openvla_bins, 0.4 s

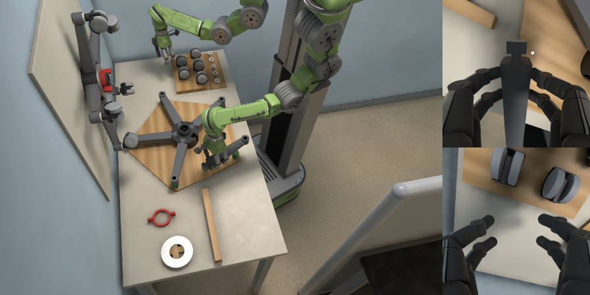R -283 -457 1716, -1 57 82, 53 70 -48, 61, tips 19 -38 146, 18 39 146, -18 39 146, -18 -38 146. L -26 45 1373, -1 57 82, -58 -67 46, 33, tips 18 24 146, 18 -25 146, -18 -24 146, -18 23 146. Base. Camera 1259, 1 -57 -82

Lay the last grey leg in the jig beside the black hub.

128 128 128 128 128 128 122 128 128 128 128 128 128 128 128 128 128 128 128 103 85 152 128 189 216 37 128 128 128 128 128 128 128 128 128 128 128 128 128 128 128
